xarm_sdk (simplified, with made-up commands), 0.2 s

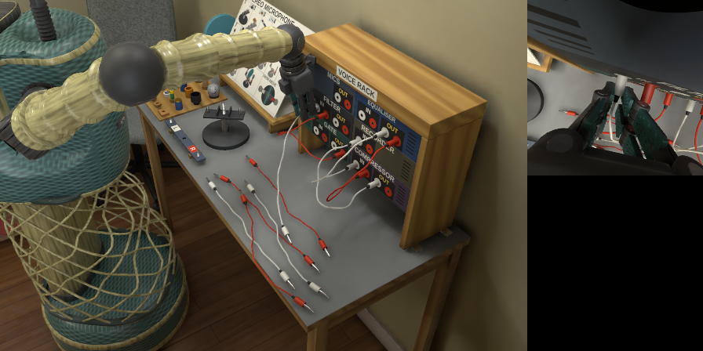R 743 24 1020, 20 17 -96, 63 -77 0, 13. Camera 833 -1210 1827, -13 75 -65, 99 15 -3
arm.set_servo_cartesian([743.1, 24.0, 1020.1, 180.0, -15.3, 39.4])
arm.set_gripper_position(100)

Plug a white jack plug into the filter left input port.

arm.set_servo_cartesian([744.4, 25.4, 1020.9, 180.0, -16.2, 39.4])
arm.set_gripper_position(0)
